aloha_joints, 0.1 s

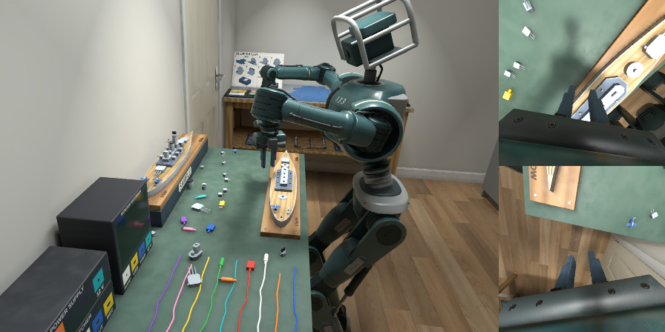R joints 111 80 -105 114 96 -94 -80, 378 -380 148, -1 0 -100, 91 41 -1, 25. L joints 107 16 -109 113 -80 71 26, 348 11 95, 0 0 -100, -92 -39 0, 25. Torso joints 388. Base. Camera 298 1252 655, 9 -90 -42, -99 -11 3
[1.867, 0.282, -1.894, 1.976, -1.391, 1.245, 0.449, 0.23, 1.933, 1.389, -1.828, 1.989, 1.673, -1.648, -1.399, 0.22, 0.388, 0.000, 0.000, 0.000]

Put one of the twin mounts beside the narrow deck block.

[1.835, 0.255, -1.920, 1.819, -1.382, 1.241, 0.598, 0.23, 1.933, 1.390, -1.828, 1.989, 1.674, -1.648, -1.399, 0.22, 0.388, 0.000, 0.000, 0.000]
